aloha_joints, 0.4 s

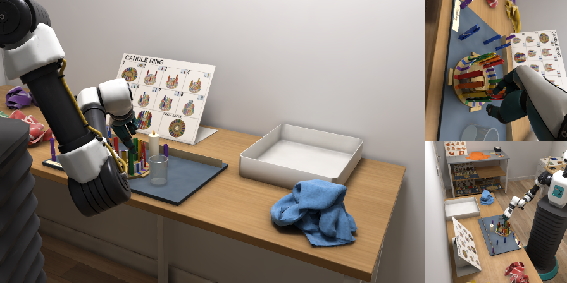R joints -14 25 130 13 -71 -17, 381 -322 109, 17 -35 -92, 90 44 0, 12, tips 16 28 124, 15 66 125, 6 44 73, -10 39 65, -21 39 58. Torso joints 461. Base. Camera -810 -501 586, 93 -4 -36, -3 -100 3
[-0.248, 0.440, 2.264, 0.229, -1.242, -0.298, 0.12, 0.016, 0.028, 0.124, 0.015, 0.066, 0.125, 0.006, 0.044, 0.073, -0.010, 0.039, 0.065, -0.021, 0.039, 0.058, 0.461, 0.000, 0.000, 0.000]

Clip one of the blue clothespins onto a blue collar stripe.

[0.100, 0.081, 2.051, -0.134, -1.510, -0.124, 0.10, 0.015, 0.029, 0.124, 0.015, 0.064, 0.125, 0.006, 0.043, 0.075, -0.010, 0.041, 0.066, -0.021, 0.039, 0.059, 0.461, 0.000, 0.000, 0.000]
